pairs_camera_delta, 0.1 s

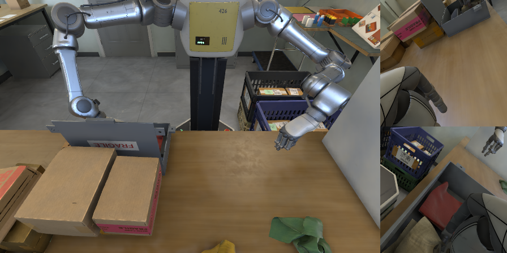R -292 65 875, 1 72 69, 100 2 -4, 0, tips 17 43 133, 18 60 134, 7 48 68, -11 47 61. L 363 74 758, 1 72 69, 91 -29 29, 16, tips 15 -28 134, 16 -74 135, 7 -47 80, -11 -44 71. Base. Camera 682, -1 -72 -69

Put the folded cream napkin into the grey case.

R: position x=+10 y=+4 z=+2 rotation rx=-0.1 ry=+0.0 rz=+0.0 thumb thumb_x=+0 thumb_y=+10 thumb_z=-4 index index_x=+1 index_y=-8 index_z=-3 middle middle_x=+0 middle_y=+0 middle_z=+0 ring ring_x=+0 ring_y=+0 ring_z=+1 | L: position x=+0 y=+0 z=+0 grip=+1 thumb thumb_x=+0 thumb_y=+0 thumb_z=+0 index index_x=+0 index_y=+0 index_z=+0 middle middle_x=+0 middle_y=+0 middle_z=+0 ring ring_x=+0 ring_y=+0 ring_z=+0 | base forward=+0 left=+0 turn_left=+0.0
